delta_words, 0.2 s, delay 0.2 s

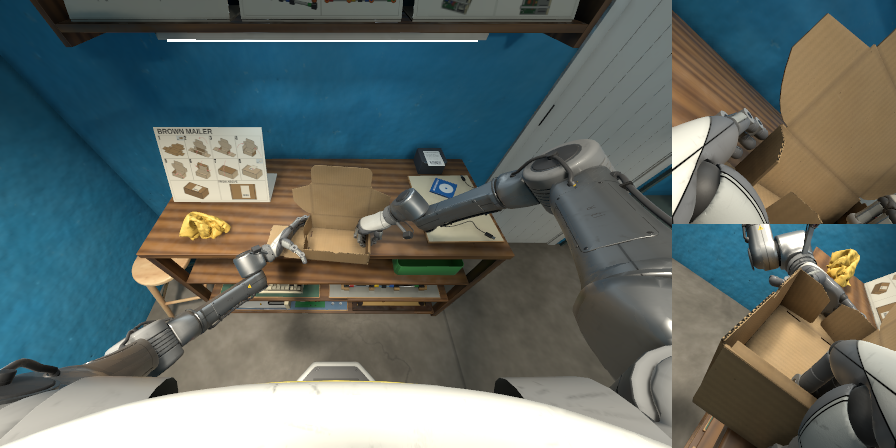R 115 702 452, 0 100 0, -100 0 8, 8, tips 16 38 134, 25 61 135, 6 62 135, -11 64 131. L -89 681 457, 100 7 -5, -4 -1 -100, 104, tips 6 39 115, 25 -142 112, 7 -142 112, -12 -141 110. Base. Head 0 52. Camera 1543, 0 79 61, 100 0 0

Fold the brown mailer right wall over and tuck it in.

R left 1 down 1 tipaway 0 close 8t497508498i500499500m500500500r500500500 L right 5 down 3 tipaway 1 cw 1 tipright 2t500498501i499501501m500501500r500504504 B500500500
